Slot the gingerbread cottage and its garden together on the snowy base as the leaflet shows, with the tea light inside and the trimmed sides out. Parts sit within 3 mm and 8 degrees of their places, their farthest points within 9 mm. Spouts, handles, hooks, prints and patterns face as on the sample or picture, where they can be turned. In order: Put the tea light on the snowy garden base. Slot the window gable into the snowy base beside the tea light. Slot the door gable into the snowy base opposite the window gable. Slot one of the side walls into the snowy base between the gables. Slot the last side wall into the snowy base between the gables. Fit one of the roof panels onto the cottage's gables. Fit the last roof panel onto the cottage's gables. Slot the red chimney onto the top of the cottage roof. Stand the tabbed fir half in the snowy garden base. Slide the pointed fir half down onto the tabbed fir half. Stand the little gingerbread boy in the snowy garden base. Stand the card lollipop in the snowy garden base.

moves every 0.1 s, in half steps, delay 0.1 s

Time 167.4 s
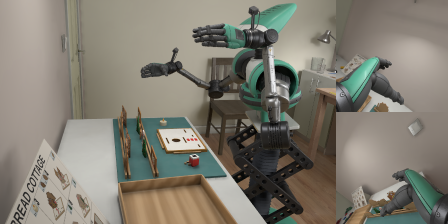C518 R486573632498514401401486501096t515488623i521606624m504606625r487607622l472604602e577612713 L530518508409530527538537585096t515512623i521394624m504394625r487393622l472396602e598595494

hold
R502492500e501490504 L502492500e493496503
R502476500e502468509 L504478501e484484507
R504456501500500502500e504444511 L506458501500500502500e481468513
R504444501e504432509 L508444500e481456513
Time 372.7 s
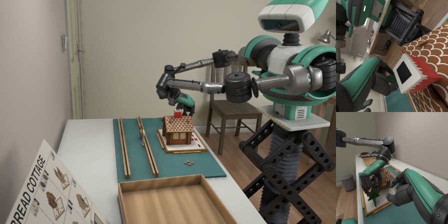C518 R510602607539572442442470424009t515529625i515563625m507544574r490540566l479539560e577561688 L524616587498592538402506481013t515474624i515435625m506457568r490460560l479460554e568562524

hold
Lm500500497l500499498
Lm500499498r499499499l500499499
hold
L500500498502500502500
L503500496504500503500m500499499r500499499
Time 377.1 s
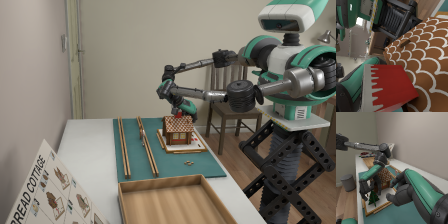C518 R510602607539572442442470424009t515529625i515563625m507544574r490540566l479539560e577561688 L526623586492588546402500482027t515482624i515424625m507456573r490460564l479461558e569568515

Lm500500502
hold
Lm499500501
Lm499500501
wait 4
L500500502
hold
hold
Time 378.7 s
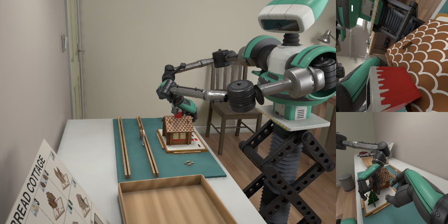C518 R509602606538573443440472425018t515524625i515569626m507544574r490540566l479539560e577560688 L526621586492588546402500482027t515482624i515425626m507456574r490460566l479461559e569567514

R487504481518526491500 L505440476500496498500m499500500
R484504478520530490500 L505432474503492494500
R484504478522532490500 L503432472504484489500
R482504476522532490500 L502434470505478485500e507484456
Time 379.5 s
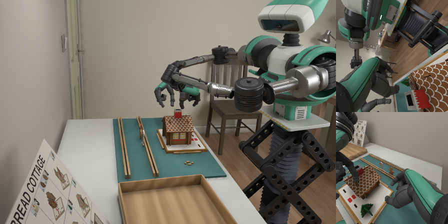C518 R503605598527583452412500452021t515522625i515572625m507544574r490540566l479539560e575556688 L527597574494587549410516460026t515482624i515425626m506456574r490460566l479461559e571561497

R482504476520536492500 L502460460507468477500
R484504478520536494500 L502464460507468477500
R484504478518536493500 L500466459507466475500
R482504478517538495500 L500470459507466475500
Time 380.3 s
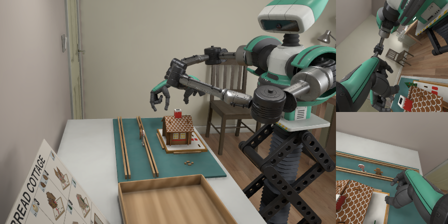C518 R495607590514592462401514499021t515522625i515572625m507544574r490540566l479539560e564556678 L527585559499584554444544430026t515482624i515425626m506456574r490460566l479461559e582563477

R484504477515538497500e461498452 L502488460505468474500
R484504477513540496500e461496448 L502490460505470474500
R484506477513540498500 L502492460505470474500
R484506477513538498500 L500494459505468474500
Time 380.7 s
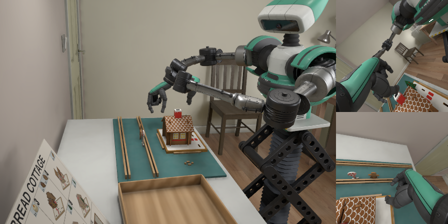C518 R492608585507595468405516527021t515522625i515572625m507544574r490540566l479539560e556556668 L528582552501582557470554422026t515482624i515425626m506456574r490460566l479461559e589563469

R484506477512538500500 L499502461503468474500
R482504476510540500500 L501504462503470474500
R482506476510540500500 L502506460503470472500e542510474
R484506477510540500500 L502508460503470472500e544510474
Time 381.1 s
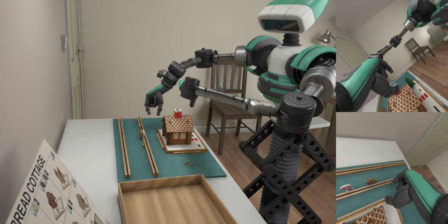C518 R487609580498597475418513556021t515522625i515572625m507544574r490540566l479539560e549557656 L528582543503580560501560420026t515482624i515425626m506456574r490460566l479461559e597564462

R484506477510538502500 L502512460501470472500
R484506477507538504500 L502516460501470472500
R484506477507540504500 L502522460501470472500
R484506477507540504500 L501524462501472472500
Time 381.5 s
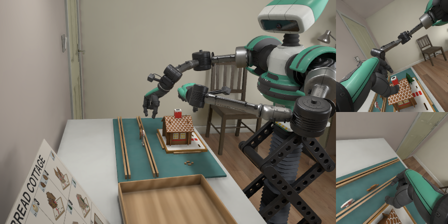C518 R484611576492598482436508576021t515522625i515572625m507544574r490540566l479539560e545558642 L528585534506578562530558424026t515482624i515425626m506456574r490460566l479461559e606564457

R484504477507540505500e493498423 L501526462501472472500
R484506477505540505500e497496424 L501528462501472472500
R482506476505540507500 L502532460501470472500
R484506477503538507500 L502536460501470472500
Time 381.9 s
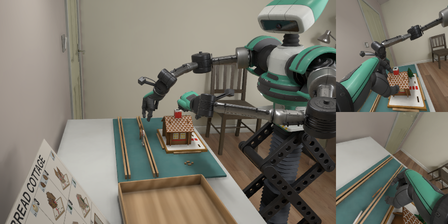C518 R481612572485598489457504590021t515522625i515572625m507544574r490540566l479539560e543558627 L529589528508576564552552432026t515482624i515425626m506456574r490460566l479461559e613564453

R486504479503534507500 L502540460500472471500
R487504483503530505500 L501542462500474471500
R490504488504522503500 L503540466499476473500
R495502493502514502500 L502534470500478478500
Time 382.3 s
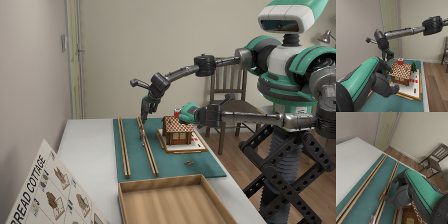C518 R477613568480598495480500598021t515522625i515572625m507544574r490540566l479539560e545559611 L529597520510574566573540445026t515482624i515425626m506456574r490460566l479461559e619562451

R498500498500508502500 L502524480501484484500
L500516488500490490500
R500500500500500500500
L498500498498498498500
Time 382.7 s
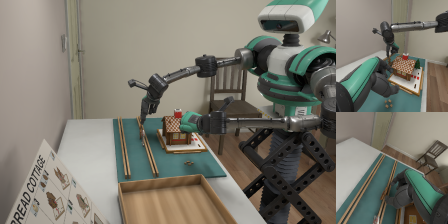C518 R477613567479598497487500599021t515522625i515572625m507544574r490540566l479539560e547558606 L530603515511572568584530455026t515482624i515425626m506456574r490460566l479461559e622562450

hold
hold
L502500500
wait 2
R498504500
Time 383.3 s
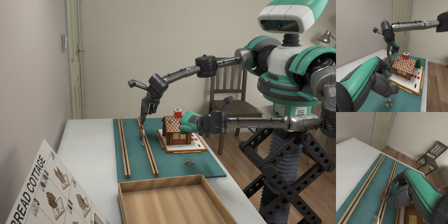C518 R477613567479598497486500599021t515522625i515572625m507544574r490540566l479539560e547558606 L530603515511573568584529455026t515482624i515425626m506456574r490460566l479461559e622562450

R498512500
R496524499
R494530499t500505500i500498500
R494526499t500507500i500496500
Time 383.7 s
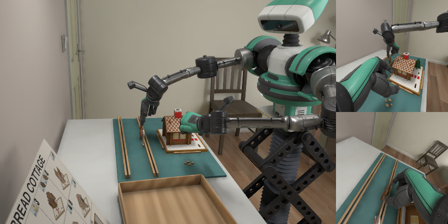C518 R476615567479598497486500599021t515522625i515572625m507544574r490540566l479539560e547559605 L530603515511573568584529455026t515482624i515425626m506456574r490460566l479461559e622562450

R496516499i500496500
R498508500t500505500i500496500
Rt500505500i500496500
Ri500496500
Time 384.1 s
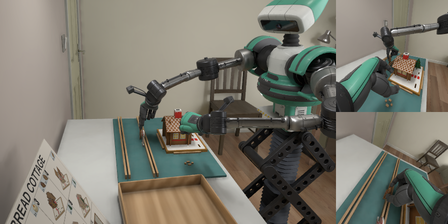C518 R475620567479598498486500599012t515529625i515568625m507544574r490540566l479539560e548561602 L530603515511573568584529455026t515482624i515425626m506456574r490460566l479461559e622562450

Rt500505500i500495500
Rt500504499i500496499
Rt501512496i502489497m500500498r500500498l500500498
Rt502519493i503482494m500500497r500500497
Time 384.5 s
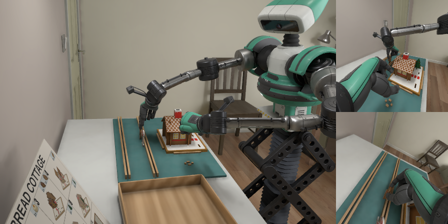C518 R475620567479598497486500599008t515531625i515565626m507544574r490540566l479539560e548561602 L530603515511573568584529455026t515482624i515425626m506456574r490460566l479461559e622562450

Rt502520493i503481494m500500497l501500497
Ri502480493m500500497r500500497
R500496500m500500497r500500497l501501498
R500488500i503481493m500500497l500500498
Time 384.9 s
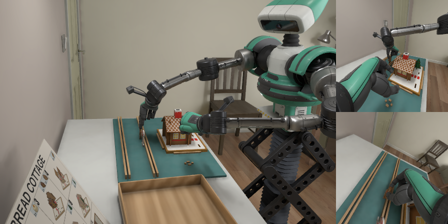C518 R475620567479598497486500599006t516533624i515564625m507544570r490540562l479540556e548561602 L530603515511573568584529455026t515482624i515425626m506456574r490460566l479461559e622562450

R500476500t501519494m500500497r500500497l500500498
R500462500
R502460500i503482494m500500497r500501497l500501498
R500466500
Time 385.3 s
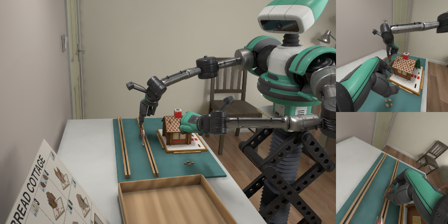C518 R475614567479598497486500599006t515532625i515564625m507544567r490540559l479540554e548559603 L530603515511573568584529455026t515482624i515425626m506456574r490460566l479461559e622562450

R502480502m500500497l500501498
Rm500501498r499501499l500501498
hold
hold
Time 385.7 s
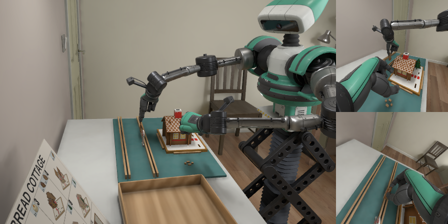C518 R475611567479598497486500599007t515532625i515564625m507545563r490542557l478542551e547558605 L530603515511573568584529455026t515482624i515425626m506456574r490460566l479461559e622562450

R502496498500496500500r500501499
R507490497502490498500
R511478496504482499500
R517470497505476497500e488484538
R523462496507468497500e485476546
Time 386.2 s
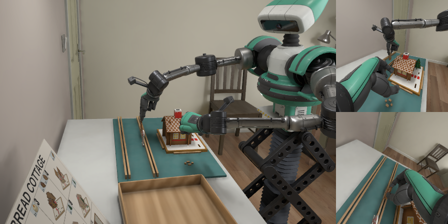C518 R476610567479598497482499598007t515532625i515564625m507545563r490542556l478542551e546557607 L530603515511573568584529455026t515482624i515425626m506456574r490460566l479461559e622562450

R527458495509464496500e489480547
R528456493509462496500e490480543
R526456491507460495500e492478541
R528458491507460495500
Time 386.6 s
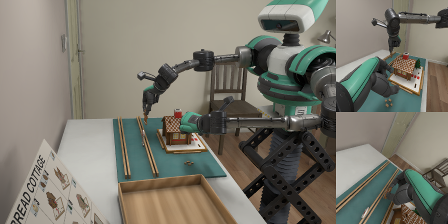C518 R481601565482598498458494590007t515532625i515564625m507545563r490542556l478542551e544553617 L530603515511573568584529455026t515482624i515425626m506456574r490460566l479461559e622562450

R528460491507460493500
R528462493507460493500
R526464493507460495500
R528468493505460495500
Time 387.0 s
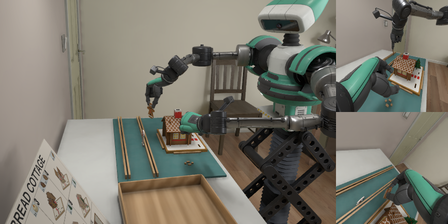C518 R487593564486599499434492575007t515532625i515564625m507545563r490542556l478542551e543549624 L530603515511573568584529455026t515482624i515425626m506456574r490460566l479461559e622562450

R528468493505460495500
R528470493505462495500e501478535
R528470493505462495500e502476531
R526472493505460493500
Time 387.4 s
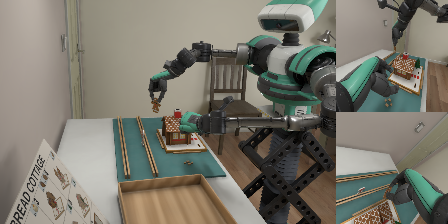C518 R492587562489599500416491553007t515532625i515564625m507545563r490542556l478542551e542545631 L530603515511573568584529455026t515482624i515425626m506456574r490460566l479461559e622562450

R526474491505460493500
R528478493503460494500
R528480493501460494500
R528482493501460494500
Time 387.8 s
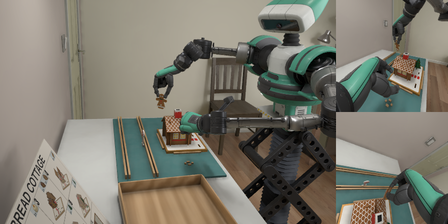C518 R498582560493600501404493528007t515532625i515564625m507545563r490542556l478542551e543542637 L530603515511573568584529455026t515482624i515425626m506456574r490460566l479461559e622561450

R526484493504460493500
R528484493504460493500
R528484491501460494500e506488524
R528488493501460494500
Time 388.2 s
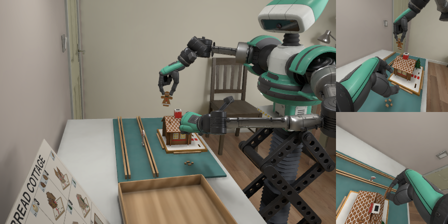C518 R504578559498600502400498500007t515532625i515564625m507545563r490542556l478542551e544541642 L530603515511573568584529455026t515482624i515425626m506456574r490460566l479461559e622561450

R526490493501460494500
R526494493502460492500
R528496493500460492500
R528496493499460494500
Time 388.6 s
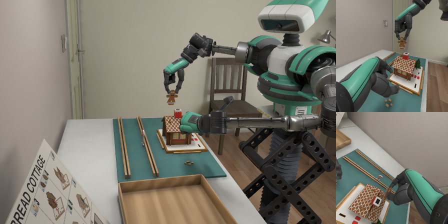C518 R508576558500600503403501476007t515532625i515564625m507545563r490542556l478542551e545541647 L530603515511573568584529455026t515482624i515425626m506456574r490460566l479461559e622562450

R528496493499460494500
R528498493499460494500
R526502493500462492500
R526504491498460491500
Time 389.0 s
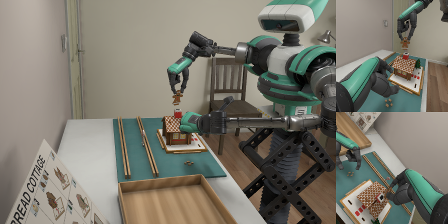C518 R515576556505600504416506447007t515532625i515564625m507545563r490542556l478542551e546542651 L530603515511573568584529455026t515482624i515425626m506456574r490460566l479461559e622562450

R526506491498460491500
R528508493498460491500e504508513
R528510493497462493500
R528510493495460493500
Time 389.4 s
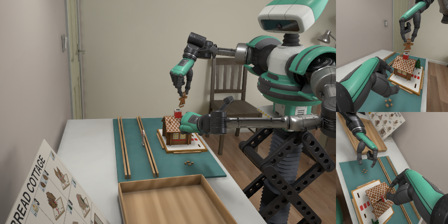C518 R520577554509599505434510426007t515532625i515564625m507545563r490542556l478542551e547545652 L530603515511573568584529455026t515482624i515425626m506456574r490460566l479461559e622562450

R528512491496460491500
R526514493496460491500
R526516491497460493500
R528518491495460493500
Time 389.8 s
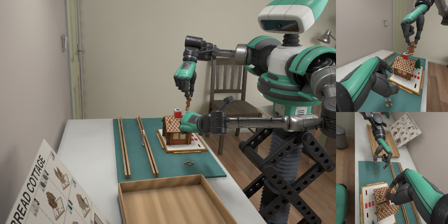C518 R526580553513599505457510410007t515532625i515564625m507545563r490542556l478542551e547548653 L530603515511573568584529455026t515482624i515425626m506456574r490460566l479461559e622562450

R528520491496462491500
R528524493494462491500
R526526493494460491500
R526528493493460493500
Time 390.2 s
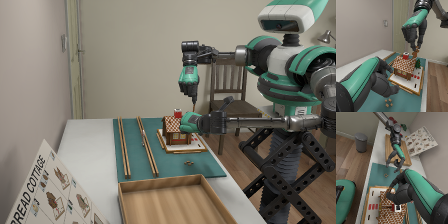C518 R532584551516598506484509402007t515532625i515564625m507545563r490542556l478542551e547553651 L530603515511573568584529455026t515482624i515425626m506456574r490460566l479461559e622562450

R528530493495462493500e499520484
R526540493495468493500e499520485
R520552494497474493500
R513574496497482495500
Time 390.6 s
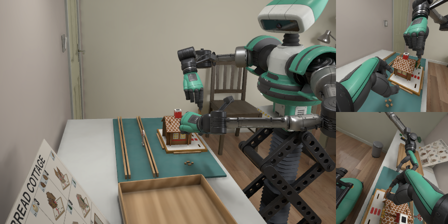C518 R537590550519598508510506401007t515532625i515564625m507545563r490542556l478542551e546557648 L530603515511573568584529455026t515482624i515425626m506456574r490460566l479461559e622561450

R507584497498488498500
R502588500
R502578500
R500556500
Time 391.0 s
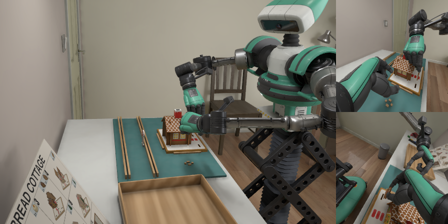C518 R539606549521597509520504402007t515532625i515564625m507545563r490542556l478542551e548565647 L530603515511573568584529455026t515482624i515425626m506456574r490460566l479461559e622562450

R502536500
R500514500
hold
hold
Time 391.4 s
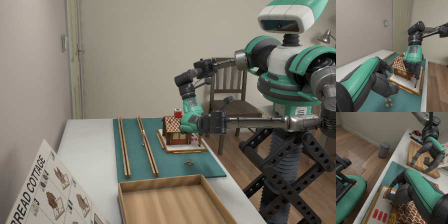C518 R539615549521597509520504402007t515532625i515564625m507545563r490542556l478542551e549569647 L530603515511573568584529455026t515482624i515425626m506456574r490460566l479461559e622562450

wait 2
R500502500
R500506500502502500500
R500510500504504501500
R500510500506504501500
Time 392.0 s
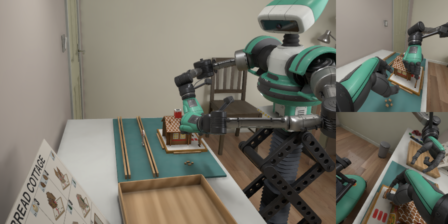C518 R539615549521597509519505402007t515532625i515564625m507545563r490542556l478542551e549569647 L530603515511573568584529455026t515482624i515425626m506456574r490460566l479461559e622562450

R500510500
R502510500
R502510502
R500512502
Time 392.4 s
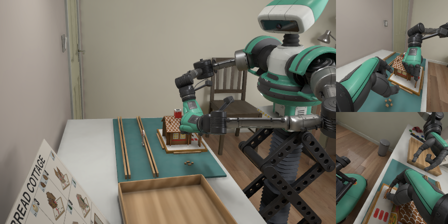C518 R539618549521597511518507402007t515532625i515564625m507545563r490542556l478542551e549569646 L530603515511573568584529455026t515482624i515425626m506456574r490460566l479461559e622562450

R500512500e500496500
R500510500e500496500
hold
R500506502
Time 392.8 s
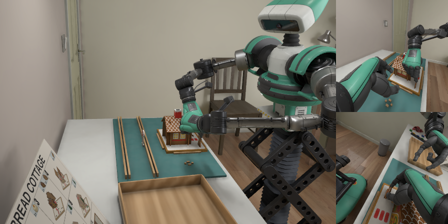C518 R539619549521597511518507402007t515532625i515564625m507545563r490542556l478542551e549569646 L530603515511573568584529455026t515482624i515425626m506456574r490460566l479461559e622562450

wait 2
R500502500t501510497i501491498
R500500500t499500500i500499500
Rt500499500i500501500
Rt500499500i500502500
Rt500498500i500502500
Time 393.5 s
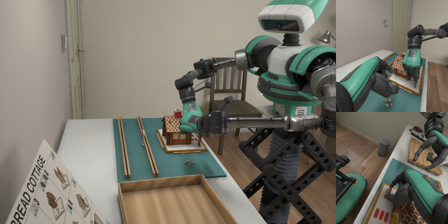C518 R539619549521597511518507402009t515531625i515565625m507545563r490542556l478542551e549569646 L530603515511573568584529455026t515482624i515425626m506456574r490460566l479461559e622562450

R500500500t500498500i500503500
Rt500492500i500506500m500499504r500500503l500499503
Rt500494500i500504500m500498507r500499504
Ri500501500m500498507r500497504l501498506
Rm499500506r500499505
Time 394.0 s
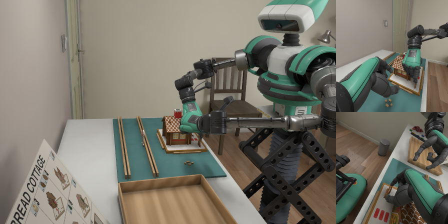C518 R539619549521597511518507402017t515525625i515570625m507544565r490542558l478541552e549569646 L530603515511573568584529455026t515482624i515425626m506456574r490460566l479461559e622562450

Rm499501504l500500503
Rm500500502r500501503l500500502
Rm500500502r500500502l500500502
R500496500r500500502 L497500504500500502500
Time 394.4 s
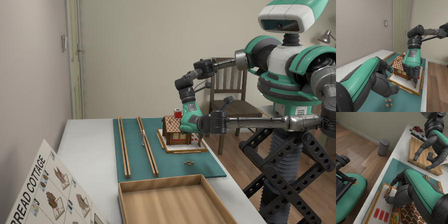C518 R539619549521597511518507402019t515523625i515570625m506543573r490541564l478540558e549569646 L530603515511573568584529455026t515482624i515425626m506456574r490460566l479461559e622562450

R498488500m500501501 L491500506497502506500
R495472503t500507499i500495500r500500501 L481502515490504508500
R493454507498502498500 L469504522485508513500
R486438520496508497500i500495500 L457508530478510516500e452498515
